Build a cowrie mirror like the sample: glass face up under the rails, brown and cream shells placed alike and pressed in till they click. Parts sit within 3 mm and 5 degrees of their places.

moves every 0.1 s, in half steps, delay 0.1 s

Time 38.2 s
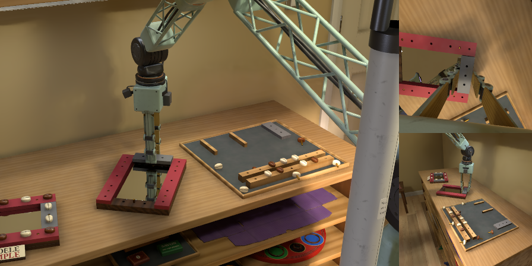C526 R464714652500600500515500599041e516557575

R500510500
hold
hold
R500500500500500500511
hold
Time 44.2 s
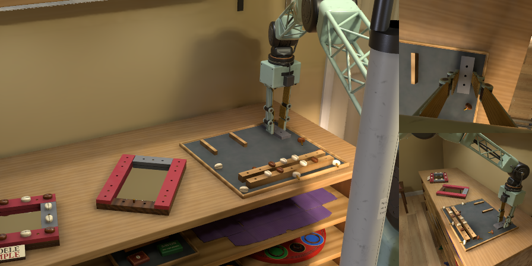C526 R571719718500600500587500550041e583587610

hold
R500480500
R499460498
R492442491500498500500
R480444480500496500500
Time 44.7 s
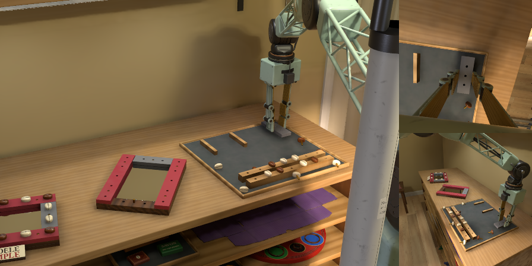C526 R571713718500600501587500550041e582582609

R457460455499490498500
R437478432497486500500
R423494421497484500500
R422496417497482500500
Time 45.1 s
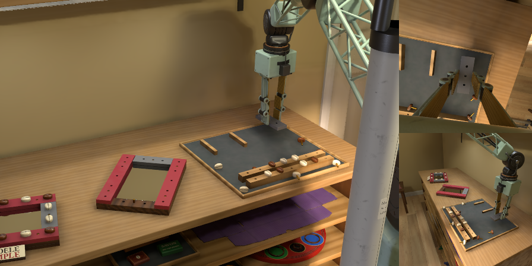C526 R561706707500600501583500556041e575565602

R422498417497482500500
R423500418496484501500
R421500420496484501500
R421498420496482501500
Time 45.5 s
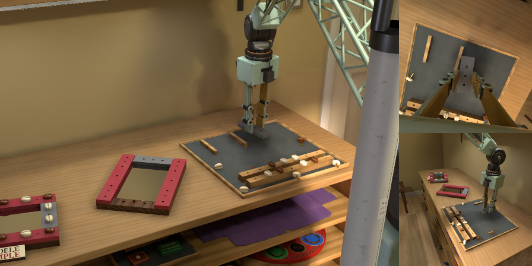C526 R545706690500600502575499566041e565552594

R423498418497482500500
R422500417496484501500
R421500420496484501500
R421500420496484501500
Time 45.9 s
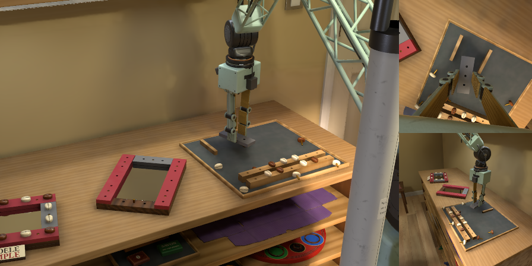C526 R529706672500600502566499575041e555543586

R421498420497482500500
R423500418497482500500
R423500418496484501500
R423498418496484501500
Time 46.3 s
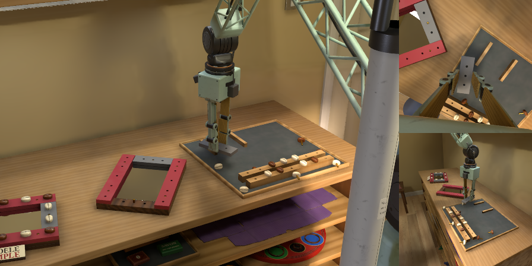C526 R513706655501600501556498583041e544537577

R422500417497482503500
R420498418498482501500
R421500420498484501500
R421500420497484500500
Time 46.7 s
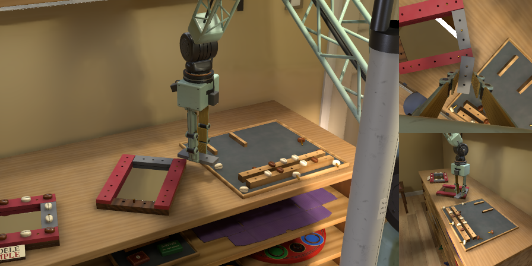C526 R496706638500600502545498589041e532532568

R423500418496484501500
R423498418496482501500
R423500418497482503500
R421500420498484501500
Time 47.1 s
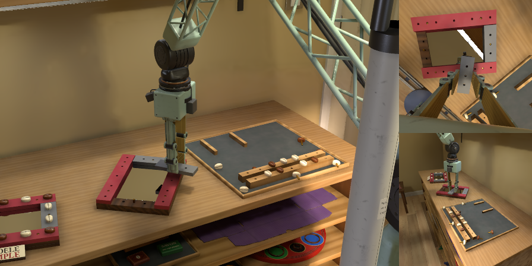C526 R480706620501600501534499594041e521529558

R423500418498484501500
R423500418498482501500
R426500422497484503500
R431504428497486503500
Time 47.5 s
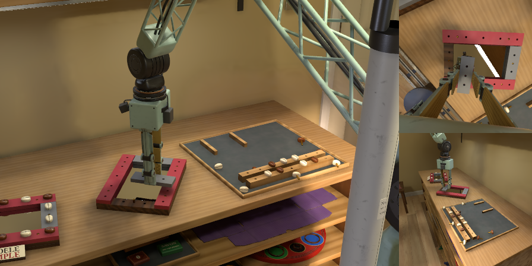C526 R464706603501600501522498598041e511528548

R450512451497490503500
R472520474498494501500
R491520492
R499514498
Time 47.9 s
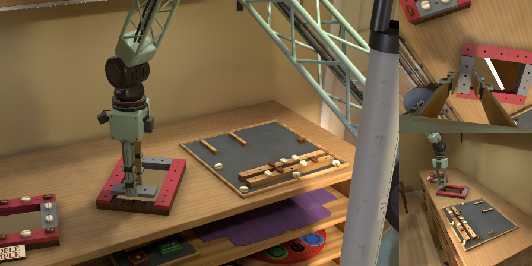C526 R455709593501600501515499599041e505530544

R501506502498500501500
R501504502
hold
hold
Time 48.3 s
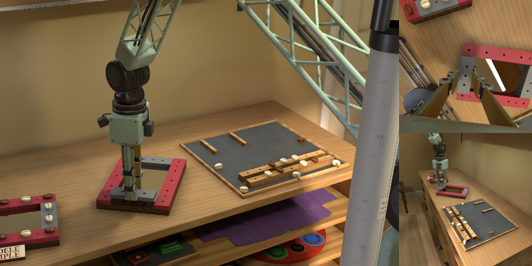C526 R455711593500600500515500599041e505530545

hold
R500502500
R502506499
R502514499
R500518500
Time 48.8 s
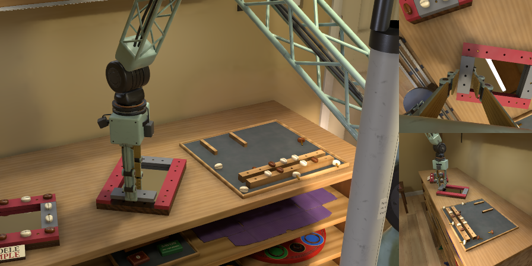C526 R455711593500600500515500599041e504531545

R500520500
R500518500
R500514500
hold
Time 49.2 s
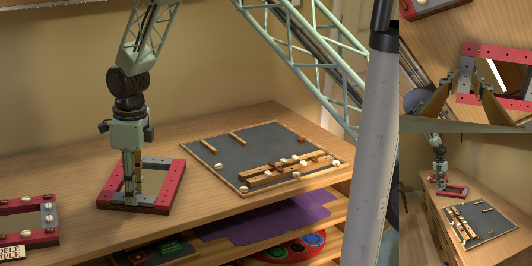C526 R455715593500600500515500599041e503534547

R500500500
hold
R500500500500500500511
hold
hold
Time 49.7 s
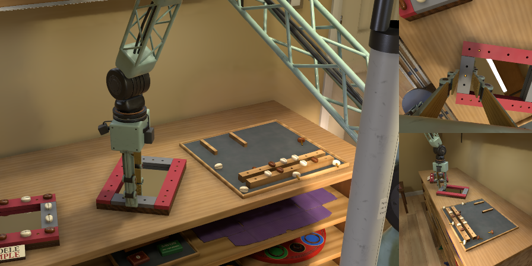C526 R455716593500600500515500599049e503534547

hold
R500496500
R501480502
R507462505500504500500
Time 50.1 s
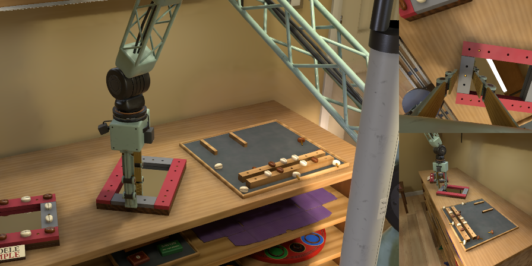C526 R455714593500600500515500599052e504533546

R527460522500514500500
R548472541500524500496
R565488558498532501500
R572496563500536500496
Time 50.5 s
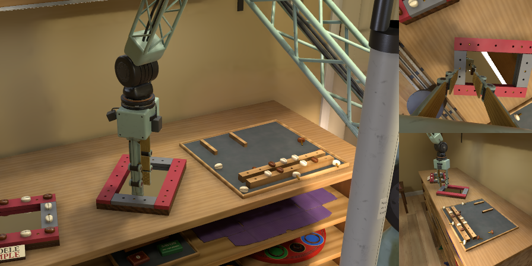C526 R464708601499600500531500595048e511528549

R573500564500538500500
R572500563499538498500
R574500563500538497500
R576500564502538499495
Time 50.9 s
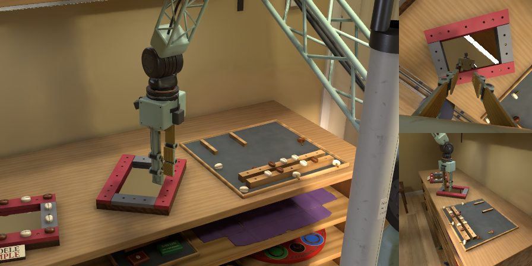C526 R479708615499600499556501583046e522529558

R574500563502536499500
R573500564502536499500
R572502563502538499500
R574500563503538497496
